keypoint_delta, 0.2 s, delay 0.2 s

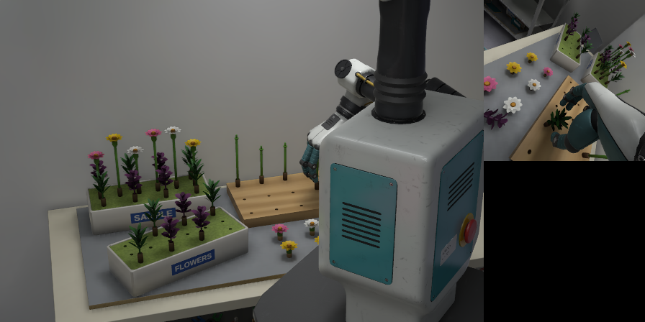R 175 876 1637, 0 100 0, -93 0 -37, 50, tips 15 14 124, 24 80 125, 6 79 126, -10 41 66, -22 39 59. Base. Camera 989, -1 46 89, 100 2 0

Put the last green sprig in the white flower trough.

R500503500487500496512500506t500505500i500492500m500491500r500500500l500500499 B500500500
